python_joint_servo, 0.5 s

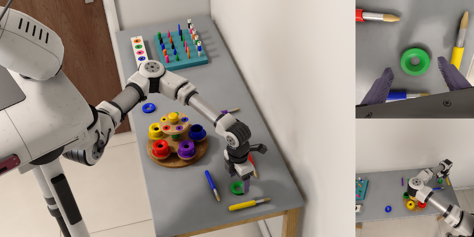R joints -30 91 103 109 93 77 -72, 669 -189 41, 0 -1 -100, -12 -99 0, 76. Torso joints 626. Base. Camera -9 -1046 1334, 36 65 -67, 83 -55 -10
arm.servo_j([-0.522, 1.592, 1.799, 1.904, 1.626, 1.343, -1.265])
arm.gripper.move(0.076)
torso.move(0.626)
base.move(0.000, 0.000, 0.000)

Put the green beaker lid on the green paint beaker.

arm.servo_j([-0.515, 1.557, 1.843, 1.886, 1.668, 1.310, -1.260])
